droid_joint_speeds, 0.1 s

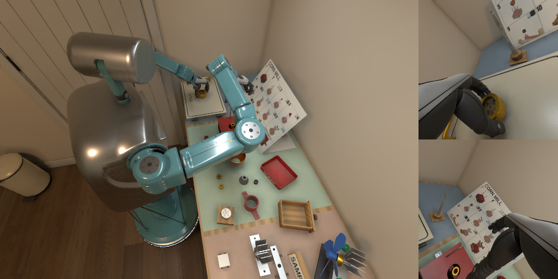R joints 98 10 -75 94 53 -99 76, 539 16 1041, 0 0 -100, 100 0 0, 96, tips 15 -12 123, 21 106 124, 4 106 125. L joints 81 67 -95 115 36 -64 82, 505 338 834, -1 0 -100, -96 -29 1, 66, tips 15 -5 124, 21 -87 126, 4 -87 126. Torso joints 264. Base. Camera 112 -544 1666, 25 53 -81, 88 -48 -4

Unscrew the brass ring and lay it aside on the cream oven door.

[0.00, 0.00, 0.00, 0.00, 0.00, 0.00, 0.00, 0.00, 0.000, 0.000, 0.000, 0.000, 0.000, 0.000, 0.000, 0.000, 0.000, 0.43, 0.23, -0.48, -0.30, 0.97, 1.27, -2.08, 0.32, 0.000, 0.000, 0.000, 0.000, 0.000, 0.000, 0.000, 0.000, 0.000, 0.001, 0.000, 0.000, 0.00]
